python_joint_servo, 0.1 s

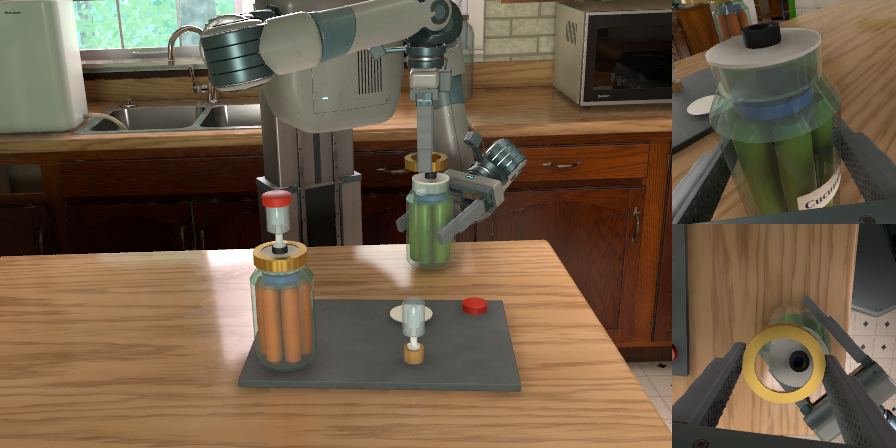R joints 94 23 -82 117 -82 96 -140, 485 -43 1121, 0 0 -100, -82 57 1, 74. L joints 5 6 -14 126 -118 76 -41, 480 -46 986, 27 -91 -31, -96 -28 0, 89. Torso joints 789. Base. Camera 1696 -822 1514, -85 42 -34, 45 89 -4
right.servo_j([1.648, 0.406, -1.438, 2.043, -1.432, 1.680, -2.451])
right.gripper.move(0.074)
left.servo_j([0.089, 0.113, -0.245, 2.193, -2.054, 1.325, -0.712])
left.gripper.move(0.089)
torso.move(0.789)
base.move(0.000, 0.000, 0.000)

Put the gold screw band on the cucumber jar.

right.servo_j([1.638, 0.378, -1.447, 2.053, -1.446, 1.671, -2.414])
right.gripper.move(0.065)
left.servo_j([0.090, 0.113, -0.246, 2.195, -2.056, 1.327, -0.709])
left.gripper.move(0.079)
